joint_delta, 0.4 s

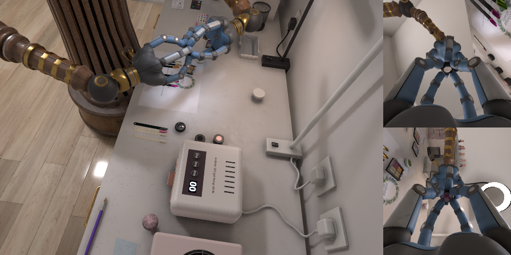R joints 54 37 -92 80 133 -59 -57, 633 36 910, 1 100 0, 70 -1 72, 28, tips 0 -25 179, 24 -2 178, 1 23 178, -24 1 178. L joints 61 29 -77 78 119 -78 -87, 633 66 910, 0 -100 -1, -12 1 -99, 28, tips 0 24 179, 25 0 179, -1 -24 179, -24 0 179. Torso joints 391. Camera 1131 -360 1442, -40 38 -84, 61 79 7

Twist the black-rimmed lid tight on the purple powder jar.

R495499501501499504501485t499514493i478501488m500477487r521499489 L496496501502498503492484t500494497i491500495m500508496r509500496
